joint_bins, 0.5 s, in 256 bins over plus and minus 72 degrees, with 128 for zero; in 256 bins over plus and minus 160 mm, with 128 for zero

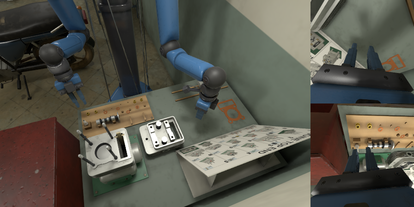R joints 5 -22 138 12 -94 -25, 367 -197 118, 39 16 -91, -38 92 0, 21. L joints 17 10 104 0 -110 33, 484 335 86, 7 2 -100, -76 65 -5, 30. Torso joints 666. Base. Camera 803 72 714, -54 9 -84, 15 99 1

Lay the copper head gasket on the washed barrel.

128 128 128 128 128 128 57 148 130 118 128 133 146 81 128 128 128 128
